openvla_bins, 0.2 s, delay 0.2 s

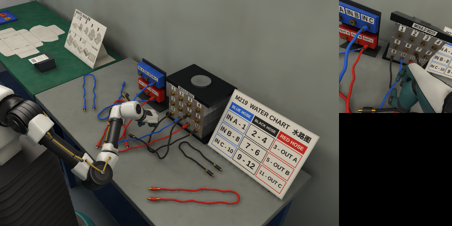R -110 54 1588, -16 57 81, 86 -32 40, 10, tips 18 29 107, 18 65 108, 6 43 74, -10 40 66, -21 39 59. Base. Camera 2010, 1 -77 -64

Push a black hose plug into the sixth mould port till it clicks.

115 135 128 125 111 112 27 128 128 128 128 128 128 128 128 128 128 128 128 128 128 128 128 128 128
